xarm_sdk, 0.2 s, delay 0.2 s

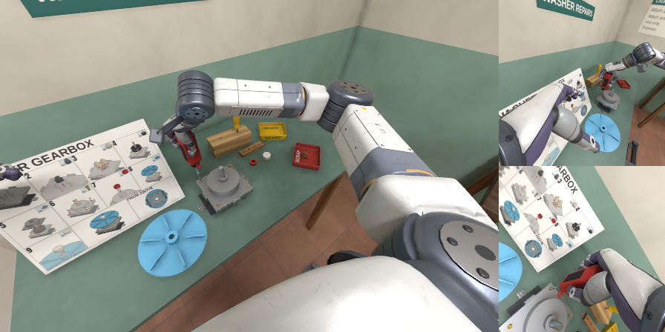R 566 -68 225, 7 -13 -99, 87 49 0, 35, tips 25 22 124, 20 74 126, 4 71 125, -12 69 120, -28 68 109. L 479 279 328, -32 -66 -68, -87 49 -7, 96, tips 15 12 123, 21 -104 125, 4 -106 125, -13 -107 122, -28 -104 102. Base. Head -28 48. Camera 120 -37 601, 59 -31 -74, -47 -88 0
right.set_servo_cartesian([566.3, -68.0, 224.6, -179.7, 8.2, 119.4])
right.set_gripper_position(311)
right.move_thumb(25.0, 22.4, 124.0)
right.move_index(20.3, 73.8, 126.0)
right.move_middle(3.8, 71.2, 125.3)
right.move_ring(-12.4, 69.0, 120.1)
right.move_little(-27.7, 68.4, 109.4)
left.set_servo_cartesian([479.0, 278.6, 328.5, -174.0, -47.2, -123.8])
left.set_gripper_position(850)
left.move_thumb(15.1, 12.2, 123.0)
left.move_index(20.9, -104.4, 124.7)
left.move_middle(4.0, -106.2, 125.3)
left.move_ring(-12.6, -106.9, 121.6)
left.move_little(-28.2, -104.4, 102.2)
base.move(0.0, 0.0, 0.0)
head.move(-28.0, 48.1)

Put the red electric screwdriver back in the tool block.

right.set_servo_cartesian([566.2, -67.7, 231.9, -179.8, 8.1, 119.5])
right.set_gripper_position(183)
right.move_thumb(18.9, 43.2, 118.1)
right.move_index(20.3, 57.3, 122.0)
right.move_middle(3.4, 65.5, 123.8)
right.move_ring(-12.5, 67.9, 121.1)
right.move_little(-27.5, 69.1, 109.4)
left.set_servo_cartesian([478.8, 278.7, 327.7, -174.1, -47.2, -123.8])
left.move_thumb(15.2, 12.2, 123.3)
left.move_index(21.0, -105.8, 124.2)
head.move(-27.9, 48.1)
